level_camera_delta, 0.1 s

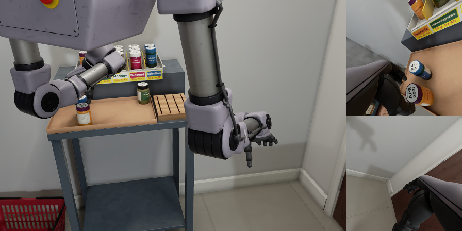R 284 624 924, 27 96 5, 55 -20 81, 96, tips 15 -12 123, 26 105 124, 5 106 125, -16 106 122, -40 102 103. L -353 467 1071, -11 98 -19, 86 0 -51, 56, tips 15 -11 125, 24 -82 126, 5 -82 126, -11 -40 66, -27 -38 59. Base. Camera 1365, -1 45 89, 100 2 0

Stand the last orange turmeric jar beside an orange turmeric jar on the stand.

R500500500 L500505500500500500501t500500500i500500500m500500500r500500500l500500499 B500500500
